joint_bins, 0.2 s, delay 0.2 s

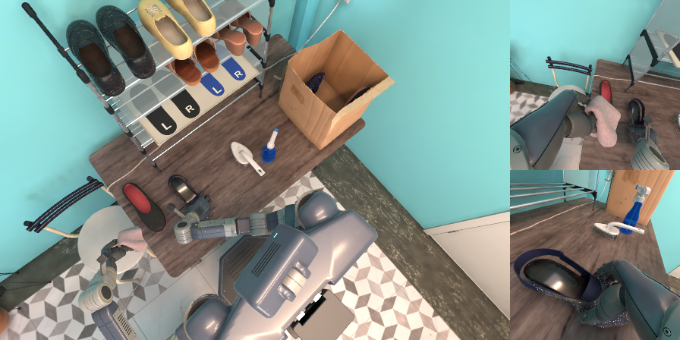R joints -44 31 -9 54 -36 -101 148, 468 12 32, 43 0 -90, 0 -100 0, 74, tips 16 3 126, 21 91 126, 4 93 125, -13 93 121, -27 88 110. L joints 87 67 -73 106 87 -75 51, 442 286 299, -5 -70 -72, -90 -28 34, 0, tips 23 -65 113, 22 -83 127, 5 -39 120, -12 -65 122, -27 -67 110. Torso joints 616. Base. Camera 121 68 1467, 18 -24 -95, -69 -72 5

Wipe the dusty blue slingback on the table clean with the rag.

134 121 125 147 125 127 111 159 128 128 128 128 128 128 128 128 128 128 128 128 128 128 128 117 122 117 139 106 134 164 0 128 128 128 128 128 128 128 128 128 128 128 128 128 128 128 128 128 128 128
